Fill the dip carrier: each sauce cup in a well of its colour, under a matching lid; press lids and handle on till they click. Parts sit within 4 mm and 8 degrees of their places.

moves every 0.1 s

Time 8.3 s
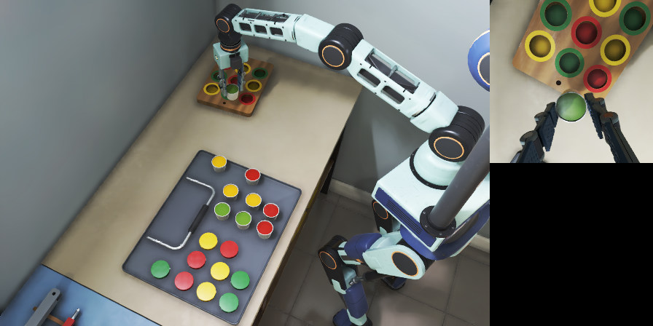C555 R491790530500600500592500540046e563704482

B533476500
B525482500
B516488500
B509494500
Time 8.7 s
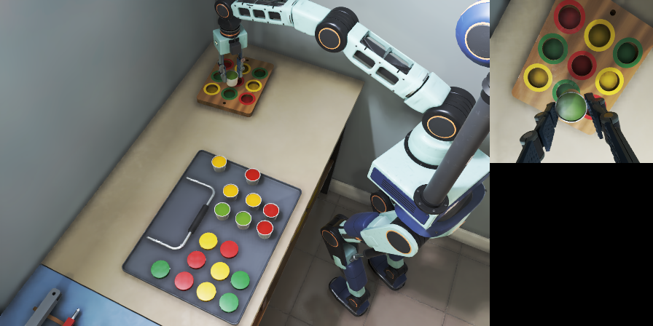C555 R491790545500600500592500540046e562704497

hold
hold
hold
hold
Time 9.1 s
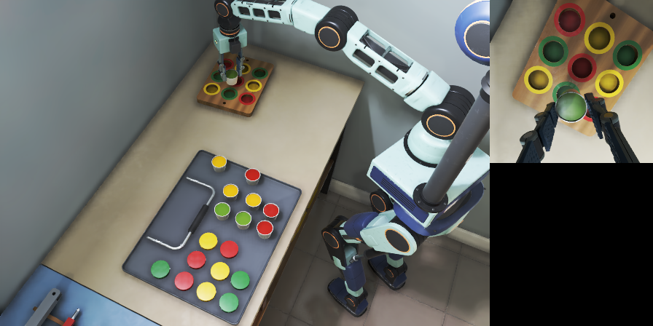C555 R490790545500600500592500540046e562704497

hold
hold
R497501497
R495503494
R494504493
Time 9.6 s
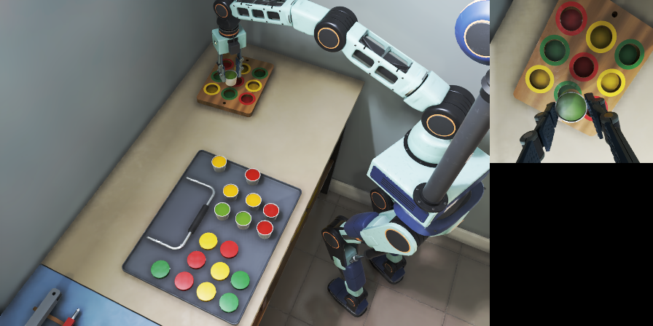C555 R489790544500600500592500540046e561704497

R495503495500499500500
R498501497
hold
hold
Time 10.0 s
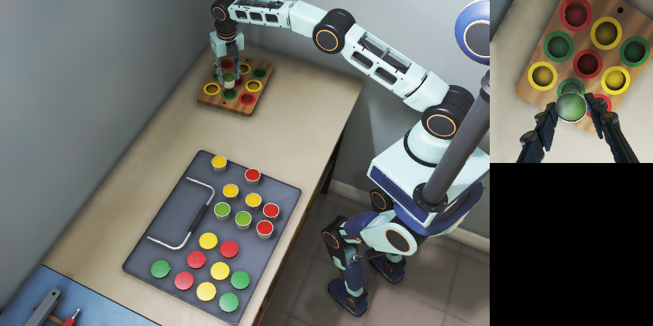C555 R488791543500600500591500541046e560705496

hold
R500509500
R500519500
R500527499
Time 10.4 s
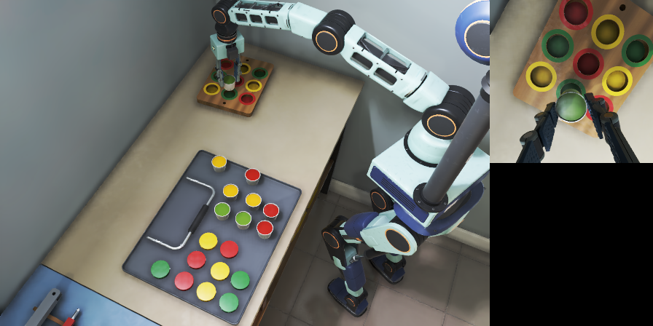C555 R488795543500600500591500541046e560707497

R500527500
R501523499
R500515500500500500516
R500508500
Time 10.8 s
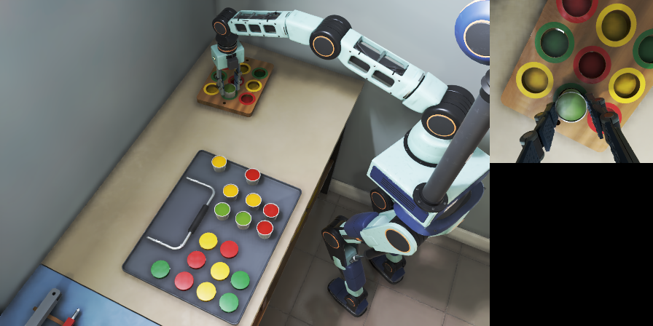C555 R488805543500600500591500541049e559712497

hold
hold
hold
hold
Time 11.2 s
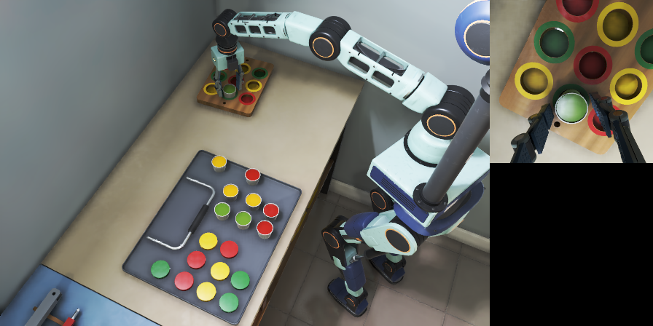C555 R488805543500600500591500541062e559712497

R500489500
R501479497
R504475483
R507478468
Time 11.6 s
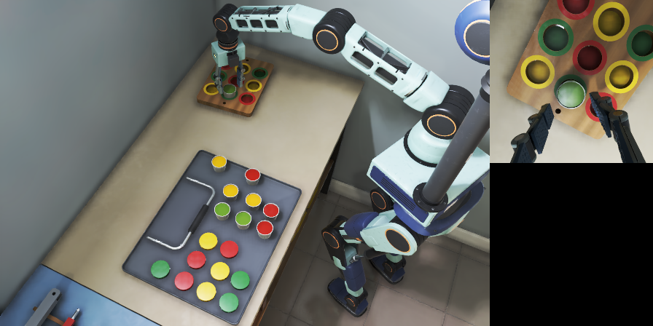C555 R489797538500600500591500541062e560704495

R510485456
R512496452501500500500
R512500449
R512500450500500500500
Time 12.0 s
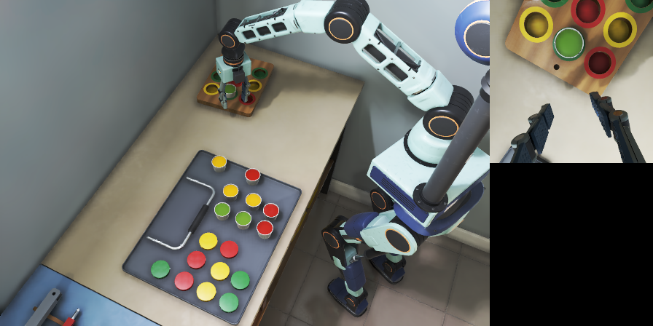C555 R494795516499600502591500541062e564685484

R512500451500500500500
R513501449501500500500
R512500449
R512500450500500500500
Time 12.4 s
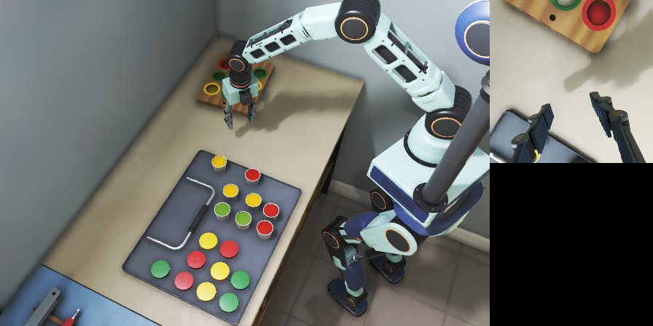C555 R499795494499600503591500541062e566675472

R512500450500500500500
R512500449501500500500
R512500450
R512501452500500500500
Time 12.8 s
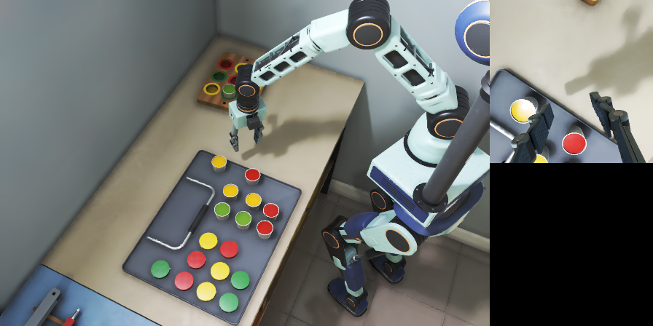C555 R504795472498600505591500541062e569668460

R512501452500500500500
R511500455
R508500465
R505500478
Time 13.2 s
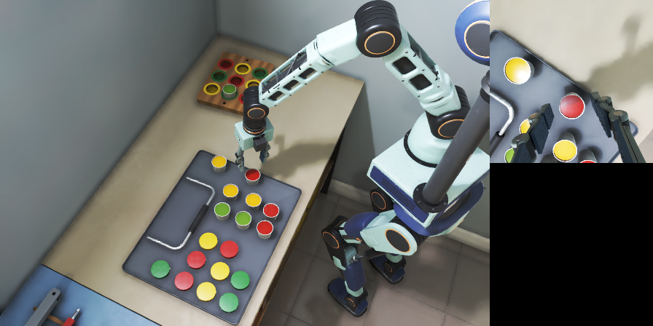C555 R508795455498600505591500541062e572665450

R503500489
hold
hold
hold
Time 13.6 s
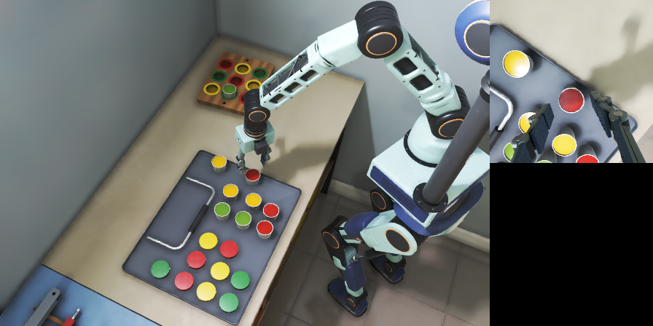C555 R508795453498600505591500541062e572665449

R500507499
R500515497
R500521497
R500521499
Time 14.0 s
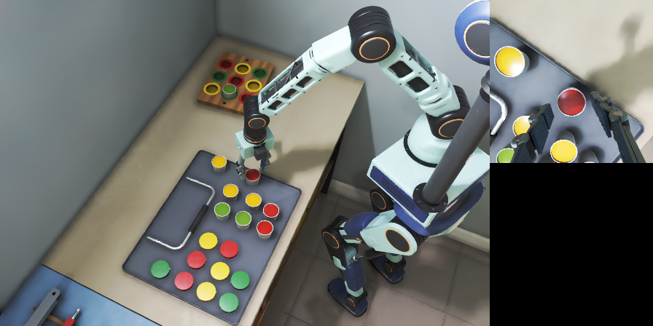C555 R508802452498600505591500541062e569667448

R500518500
R500513500
R500507500
hold
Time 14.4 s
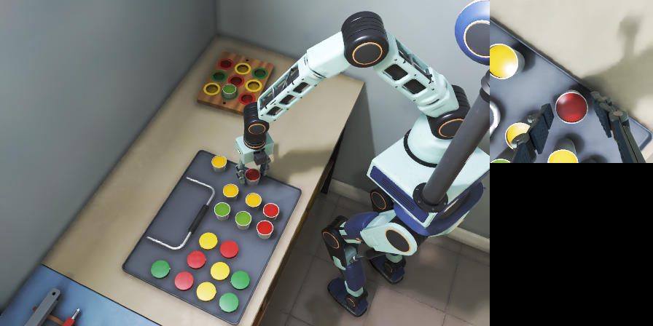C555 R508807452498600505591500541062e566671448

hold
R500499500500500500483
hold
R500500500
hold
